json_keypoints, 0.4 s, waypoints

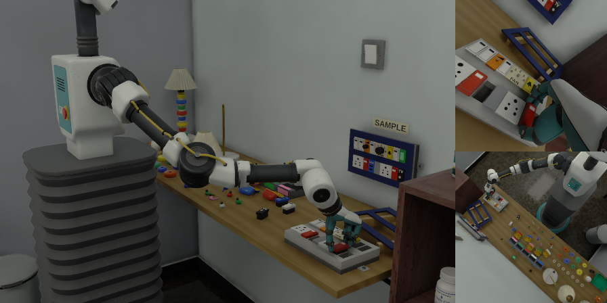R 456 -638 58, 0 0 -100, 100 0 0, 43, tips 15 16 124, 23 74 125, 6 74 125, -10 43 56, -22 41 51. Base. Camera -479 -1541 682, 51 81 -27, 84 -54 -1
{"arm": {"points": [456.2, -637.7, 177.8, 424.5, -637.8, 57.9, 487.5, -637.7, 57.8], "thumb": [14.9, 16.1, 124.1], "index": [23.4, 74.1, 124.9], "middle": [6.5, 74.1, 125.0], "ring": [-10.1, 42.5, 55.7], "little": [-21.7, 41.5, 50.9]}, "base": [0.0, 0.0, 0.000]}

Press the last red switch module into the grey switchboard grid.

{"arm": {"points": [456.3, -637.6, 177.7, 419.2, -637.6, 57.7, 493.1, -637.4, 57.6], "thumb": [14.6, 10.3, 124.3], "index": [23.4, 80.6, 125.2], "middle": [6.6, 81.2, 125.3], "ring": [-10.1, 41.7, 57.1], "little": [-21.0, 40.5, 52.0]}, "base": [0.1, 0.0, 0.000]}
